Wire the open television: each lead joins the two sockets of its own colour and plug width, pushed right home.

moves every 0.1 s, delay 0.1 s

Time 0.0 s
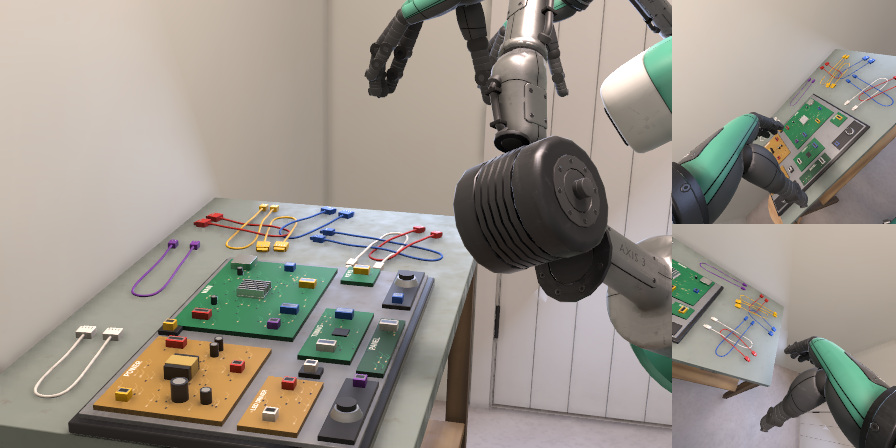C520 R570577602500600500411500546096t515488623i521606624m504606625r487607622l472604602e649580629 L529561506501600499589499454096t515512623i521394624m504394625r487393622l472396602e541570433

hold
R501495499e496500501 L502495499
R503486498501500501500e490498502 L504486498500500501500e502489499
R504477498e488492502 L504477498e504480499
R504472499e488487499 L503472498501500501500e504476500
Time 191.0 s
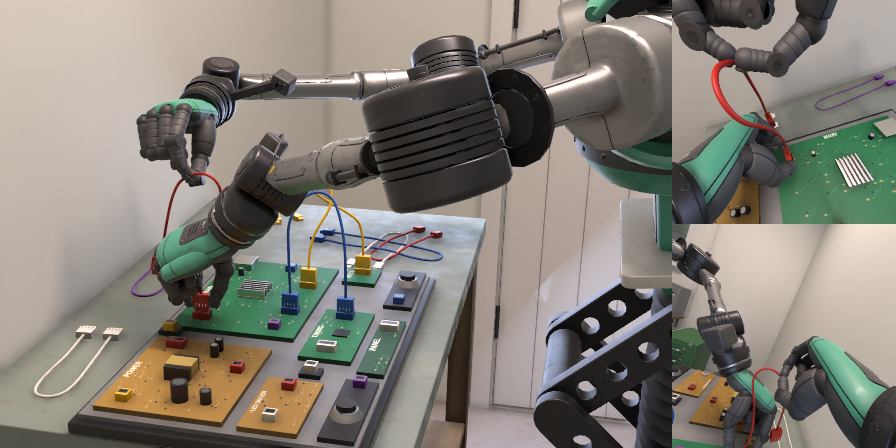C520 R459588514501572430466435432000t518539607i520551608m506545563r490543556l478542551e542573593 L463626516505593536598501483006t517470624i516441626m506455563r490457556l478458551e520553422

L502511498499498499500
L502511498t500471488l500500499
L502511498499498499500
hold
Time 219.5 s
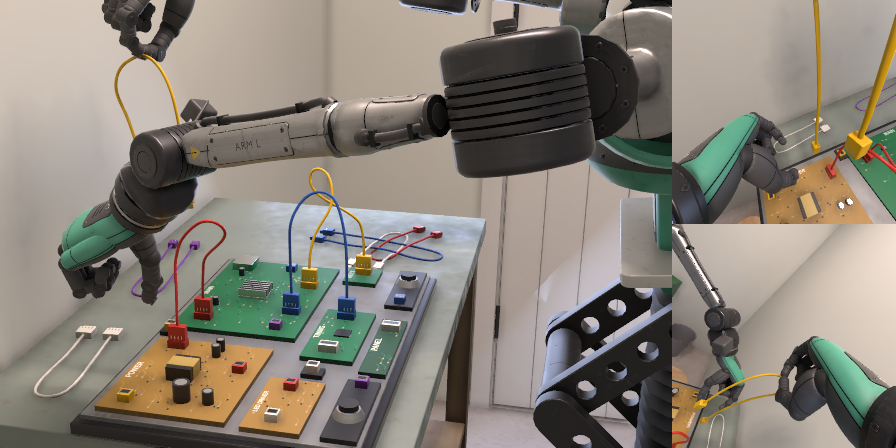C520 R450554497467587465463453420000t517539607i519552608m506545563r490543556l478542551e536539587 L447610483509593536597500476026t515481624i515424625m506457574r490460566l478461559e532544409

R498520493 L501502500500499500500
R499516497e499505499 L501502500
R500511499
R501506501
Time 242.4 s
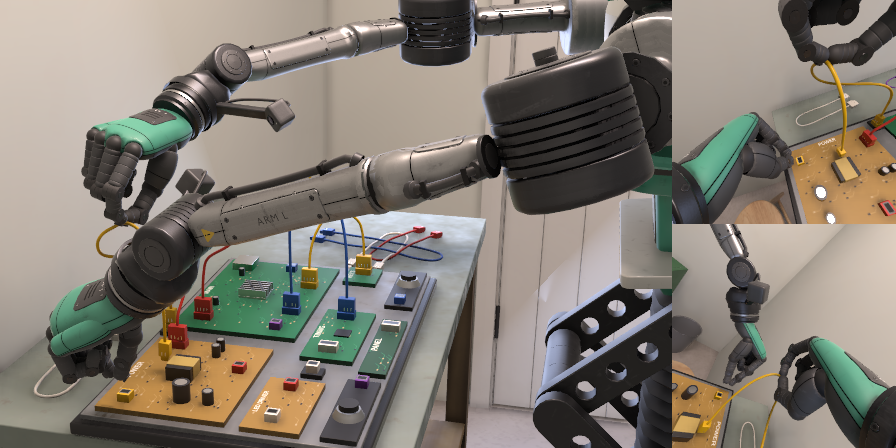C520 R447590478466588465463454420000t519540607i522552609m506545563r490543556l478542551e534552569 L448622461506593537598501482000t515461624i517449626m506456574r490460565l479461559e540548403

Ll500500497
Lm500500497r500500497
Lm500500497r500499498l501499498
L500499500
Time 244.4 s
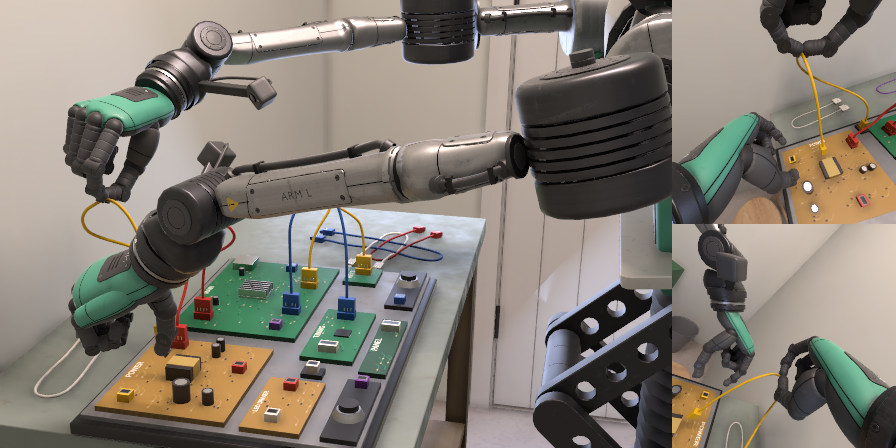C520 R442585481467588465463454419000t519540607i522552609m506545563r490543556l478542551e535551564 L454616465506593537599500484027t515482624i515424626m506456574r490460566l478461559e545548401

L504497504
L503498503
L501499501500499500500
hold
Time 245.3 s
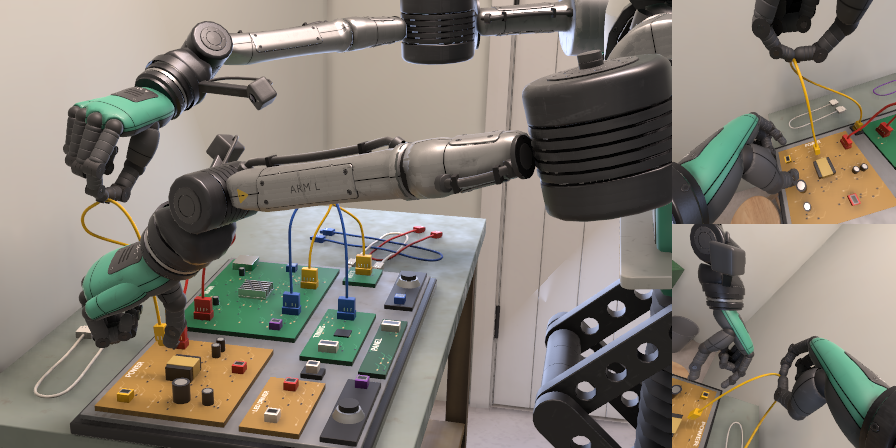C520 R442585481467588465463454419000t519540607i522552609m506545563r490543556l478542551e535551564 L455615467506593537599500484027t515482624i515424626m506456574r490460566l478461559e545547401

L502506519499504495500
L503508525498505494500e480493512
L503507524498504495500e481493512
L502504518499503497500
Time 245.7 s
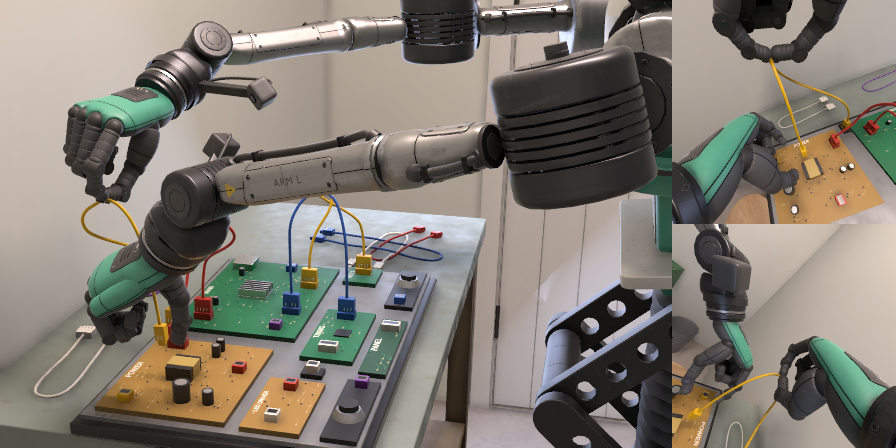C520 R442585481467588465463454419000t519540607i522552609m506545563r490543556l478542551e535551564 L456618475514593534597493479027t515482624i515424626m506456574r490460566l478461559e537545405

L502503510499502498500
hold
hold
hold
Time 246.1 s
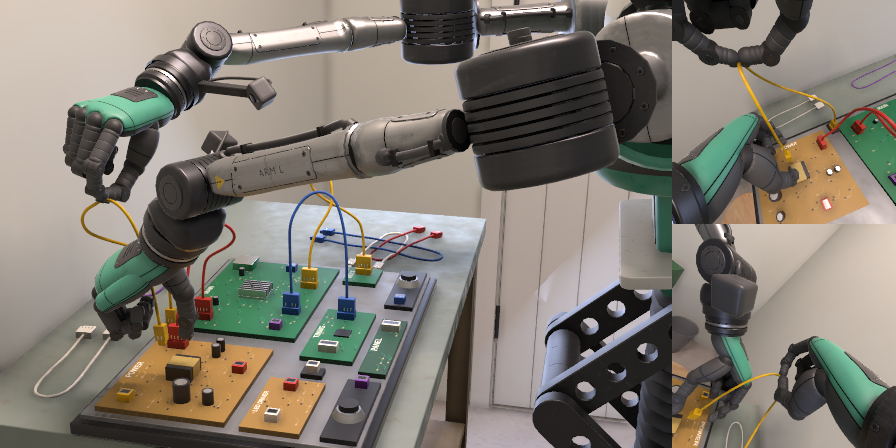C520 R442585481467588465463454419000t519540607i522552609m506545563r490543556l478542551e535551564 L457619479518593533597490477027t515482624i515424626m506456574r490460566l478461559e535545407

hold
L500500500500499500500t500496500i500505500
L499500500t500495500
L499500501500498500500i500506500
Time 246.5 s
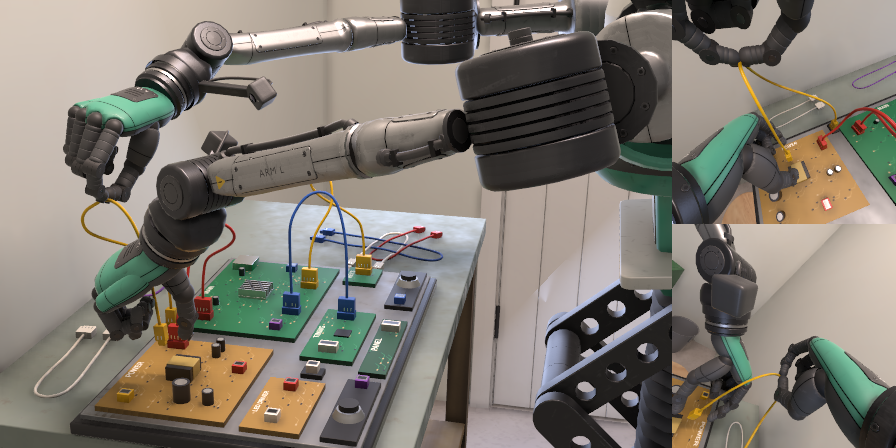C520 R442585481467588465463454419000t519540607i522552609m506545563r490543556l478542551e535551564 L457619479517593533597490478022t515479624i515428626m506456574r490460566l478461559e535545407

Lt500496500i500506500
L500500501500499500500t500497500i500506500
Lt500497500i500506500
Lt500496500i500506500
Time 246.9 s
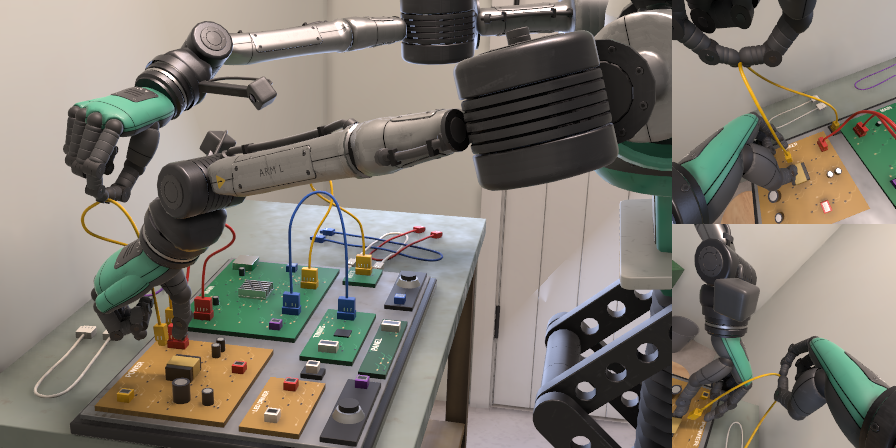C520 R442585481467588465463454419000t519540607i522552609m506545563r490543556l478542551e535551564 L456619479517593533597490479015t515475624i515434626m506456574r490460566l478461559e535545407

Lt500496500i500506500
Lt500496500i501506500
Lt500496500i501506500
Lt500496500i501506500
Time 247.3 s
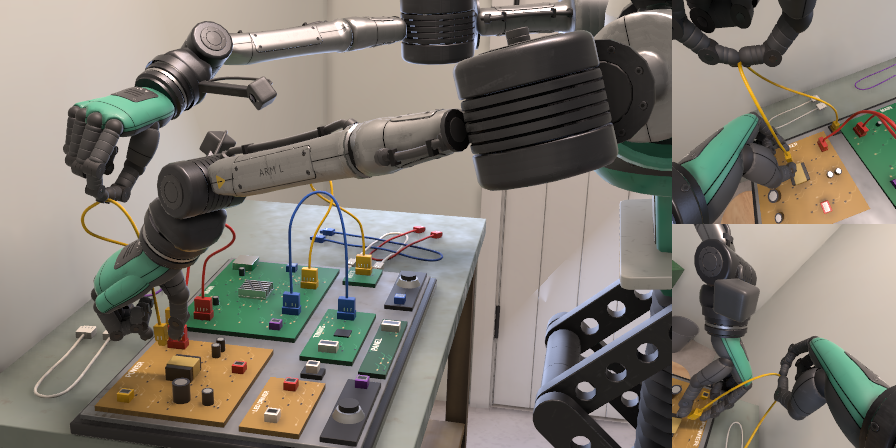C520 R442585481467588465463454419000t519540607i522552609m506545563r490543556l478542551e535551564 L456619479517593533597490479007t515471624i516441626m506456574r490460566l478461559e535545407

L500499499t500496500i501506500
R502502499 L498500495500500501500t500496500i501506499
R505504498 L496501489501499502500t500498500i500504499
R509507496 L492503481501499503500t500494498i500507497m500500499r500499499l501500499
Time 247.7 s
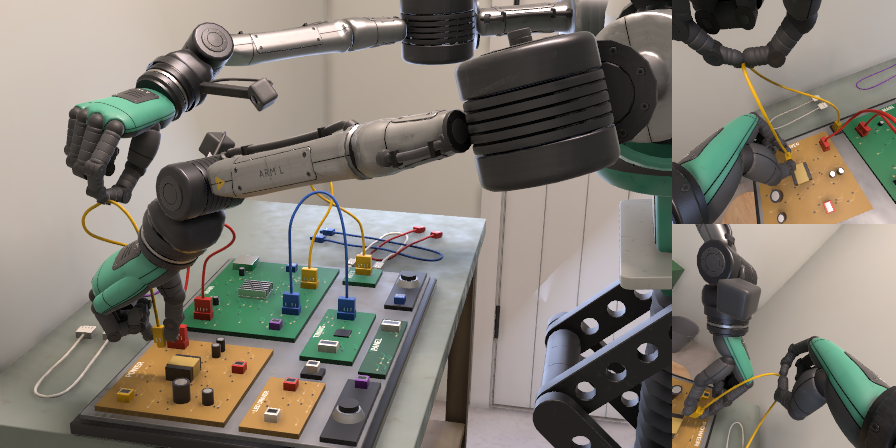C520 R443586480467588465463454419000t519540607i522552609m506545563r490543556l478542551e534551565 L455619477515593534598491480003t515469625i517445626m506456574r490460566l478461559e536545406

R512508494 L489503473502499504500t501489497i502510496m500500497r500500497l501500497
R515508492 L488504470502499505500t501487496i502511496
R514508494 L488504471502499505500t501487496i502512496m500500497r500500497
R511505495 L491503478501499504500m500500497r500500497l501500498
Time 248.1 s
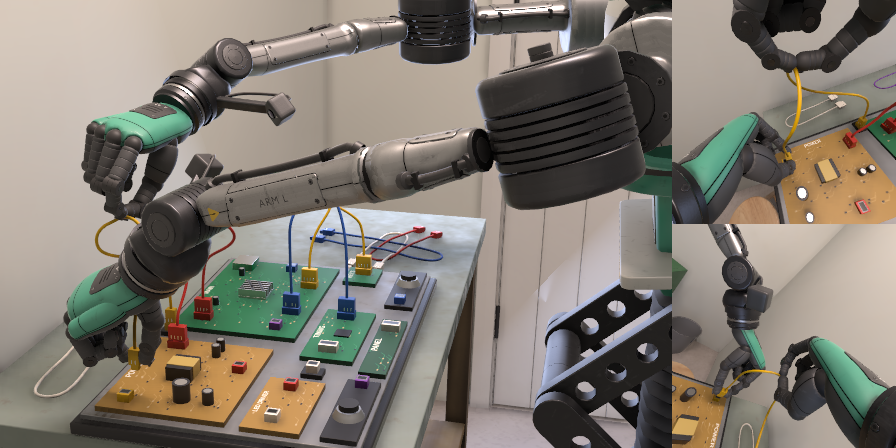C520 R448589478467588465463454420000t519540607i522552609m506545563r490543556l478542551e534551570 L450621465509593537598498481002t515468624i517446626m506456571r490460563l479461557e539547404

R507502497 L494502485m500500497r500500497l501499498
L497501493m500500497r500500497l501499498
L499500498m500500497r500500497l500500498
hold
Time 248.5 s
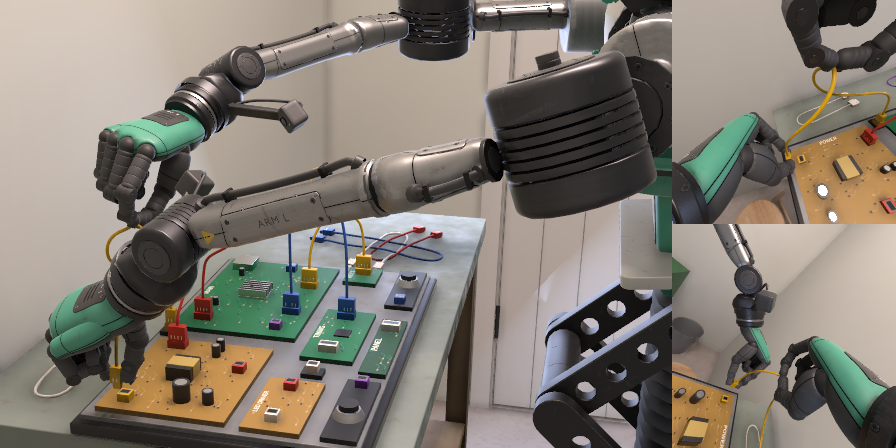C520 R450590477467588465463454419000t519540607i522552609m506545563r490543556l478542551e534550571 L448622461507593537598500482002t515468624i516446626m506456567r491460559l479460554e540548403

Lt502489497m500500497r500499498l500500498
R501500501
R502501505 L501501505502498501500
R502502509e501506511 L502502509504497501500m500499498r499499499l500499499
R501502511 L502503511505496501500
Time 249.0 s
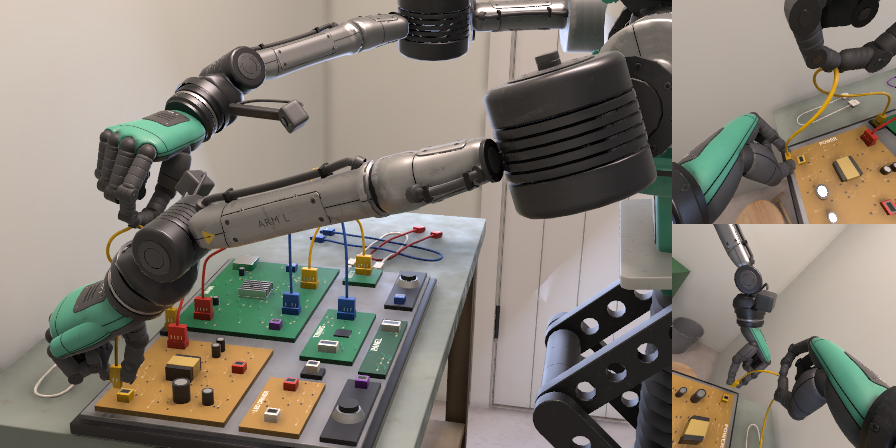C520 R451590478467588465463454419000t519540607i522552609m506545563r490543556l478542551e534551574 L449622462505592539599501483002t515468624i516446626m506456564r491459558l479460552e540548403

R501502511 L502503510504496501500
R501505507 L502506506503497500500r500499499l500499499
R501508502 L501508502
R500507500 L500509500500500500500
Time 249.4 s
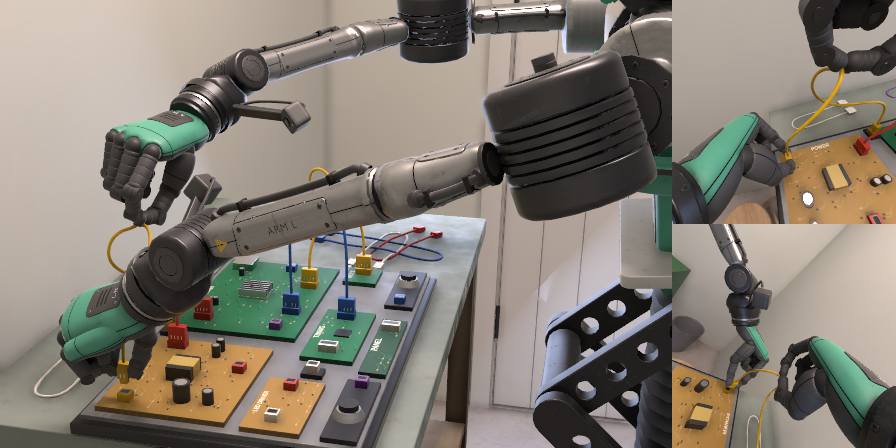C520 R451592482467588465463454419000t519540607i522552609m506545563r490543556l478542551e534553576 L449624466503590544599502488002t515468624i516446626m506455563r490458557l478459551e540549404

R500505500 L500507499
hold
L501502500
hold
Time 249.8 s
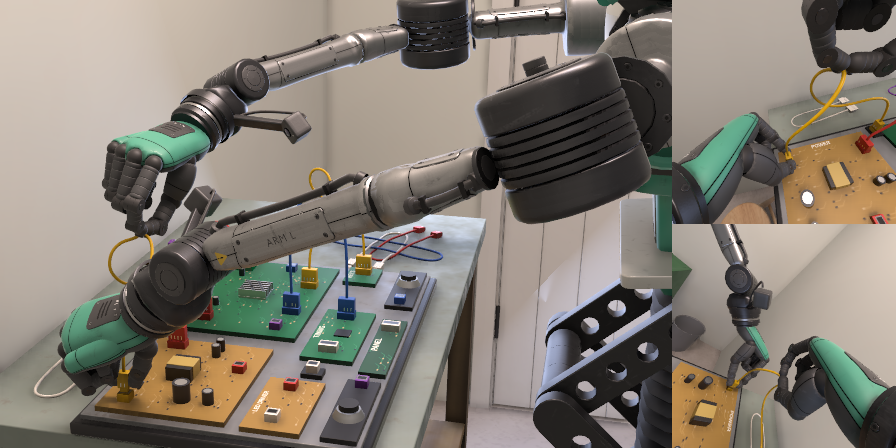C520 R451594482467588465463454419000t519540607i522552609m506545563r490543556l478542551e534554576 L449626466503590544599503488002t516468624i516446626m506455563r490458556l478458551e539549404

hold
L501503500
L502505499t502481494i504519492m500500501r500499500l500500501
L502507499t503471488i506528485
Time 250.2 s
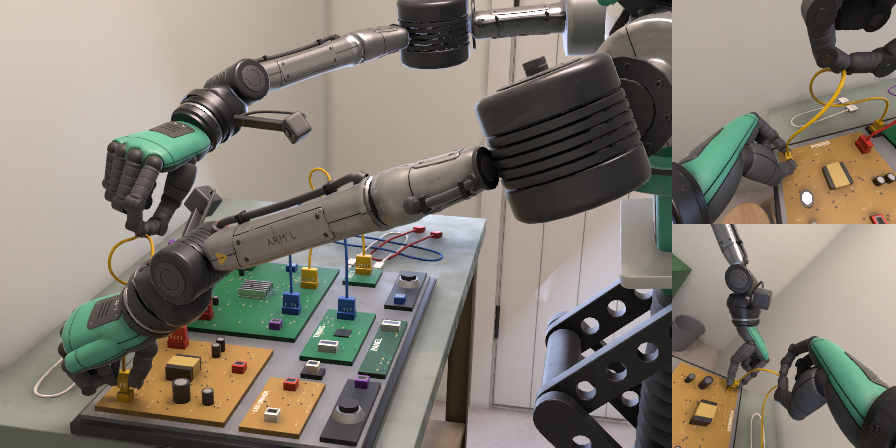C520 R451594482467588465463454419000t519540607i522552609m506545563r490543556l478542551e534554576 L449626466503590544599503488002t516468624i516446626m506455563r490458556l478458551e539549404

L502509498i506529485
L502510498t503470488i506529485m500500499l500500499
L502509498
hold
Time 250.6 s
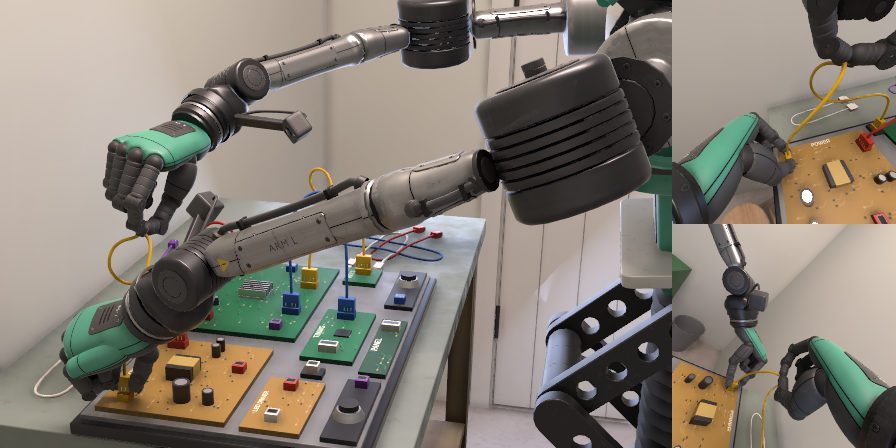C520 R451594482467588465463454419000t519540607i522552609m506545563r490543556l478542551e534554576 L449628466502590544599503488001t516467624i516447626m506455563r490457556l478458551e539549404

hold
L502507499
hold
Rt500507496i499493495 Lt501478491i504524489
Rt499500498i498498497m500500502r500499502l500499501 L502505499t500492498i501508497
Rt498489501i497511500m500499507r500498506l501498506 L501503500t500501500i500499500
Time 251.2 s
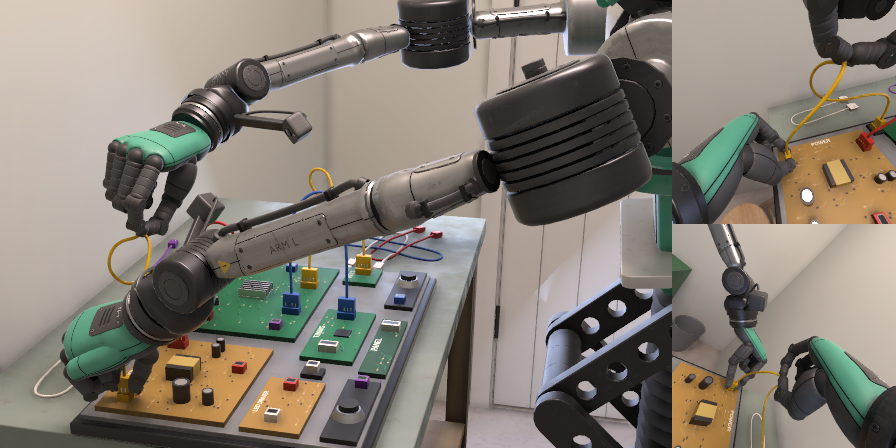C520 R451594482467588465463454419000t519539607i522552609m506545563r490543556l478542551e534554576 L449628466502590544599503488001t516466624i517446626m506455563r490457556l478458551e539549404

Rt498480500i496521499m500500508l501498505 L501501500t500502500
Rt498482500i496523500m500500506l500499504 L500498499t500502500i500499500
Rt499488500i497514500m500500505r500500502 L499494495t500502500i500499499
Rt499495500r500500502l500500502 L499492492t500505500i499494499m500500502r500501501l500501501
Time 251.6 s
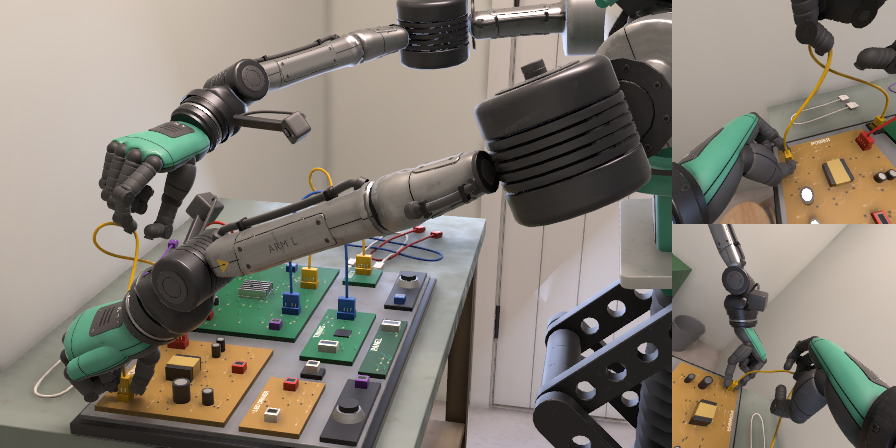C520 R451594482467588465463454419022t517521606i517573608m506544571r490541562l478539556e534554576 L449627465503590543599502488005t516469624i516443626m506455563r490457556l478458551e540549404

Rr500500502 L499491489t500510500i499485498r500502504
R501499500r500500502 L499492489t499510500i498484499m500501507r500501503l501502505
R501497502r500500502l500500502 L499495491t499506500i499490500m500503506r500501507l501501504
R503493504r500500502 L499497494t500501500i500497501m500501508l501502504
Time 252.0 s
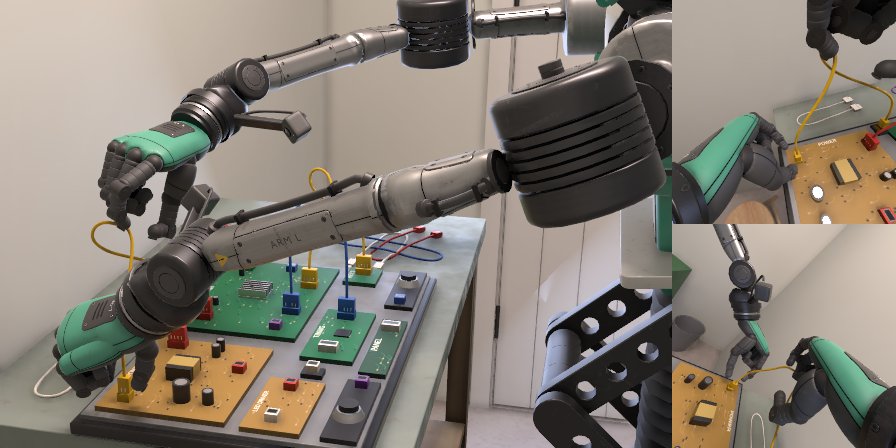C520 R451594482467588465463454419026t516518607i516575608m506544574r490541564l478539558e534554577 L449624461503590543599503488021t515478624i515429625m506456567r490459559l478460554e542549402

R505488506e501495512 Lt500499500l501501505
R507483507l501500501e502495515 Li500501500m500500502r500500502
R508481509e502491516 Lm500500502r500500502
R508482508e502487515
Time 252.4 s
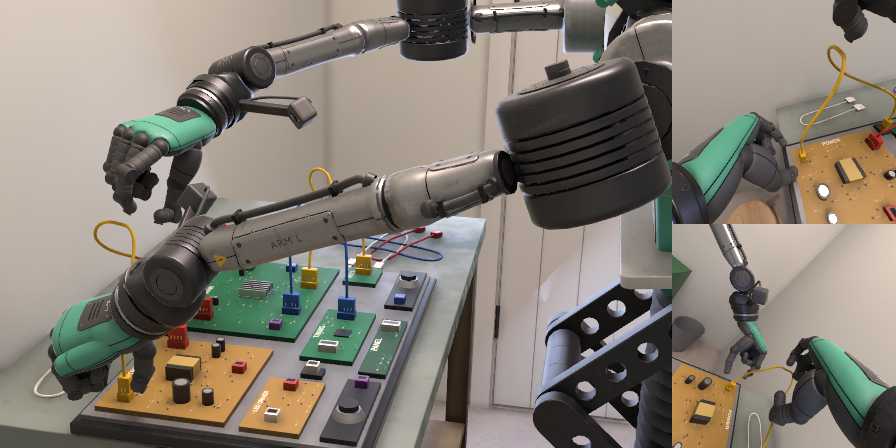C520 R453588485466588465463454420026t516518607i516575608m506544574r490541566l479539560e535550583 L449624460503590543599503488020t515478624i515428625m506457573r490459565l479462559e542549402

R506486506e501489510
R504492504e501494507
R502495502e501497504 L500499500
Re500499501
